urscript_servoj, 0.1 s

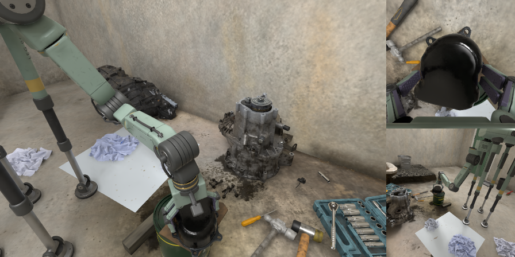R joints -45 26 98 103 -21 -96 -160, 589 -208 221, 10 2 -99, -97 -22 -10, 120. Torso joints 350. Camera 572 -581 747, 6 85 -53, 99 -10 -5
servoj([-0.7820, 0.4617, 1.7127, 1.8044, -0.3621, -1.6824, -2.7987])
rq_move(0)
set_torso([0.350])

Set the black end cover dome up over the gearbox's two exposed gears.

rq_move(85)
